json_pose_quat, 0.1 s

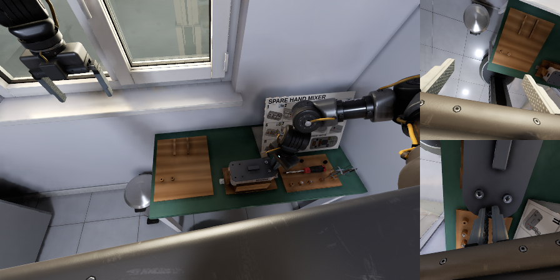R 380 -338 130, 0 0 -100, 94 33 0, 8. L 531 253 481, 0 0 -100, 0 -100 0, 110. Base. Camera 120 -12 801, 54 -10 -84, -18 -98 0
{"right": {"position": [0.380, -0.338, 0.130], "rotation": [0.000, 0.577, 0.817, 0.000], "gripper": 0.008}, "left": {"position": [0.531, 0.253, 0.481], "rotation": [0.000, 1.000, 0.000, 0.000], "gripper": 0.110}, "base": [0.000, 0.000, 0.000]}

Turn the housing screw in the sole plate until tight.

{"right": {"rotation": [0.000, 0.775, 0.632, 0.000], "gripper": 0.000}, "left": {"position": [0.531, 0.252, 0.481]}}
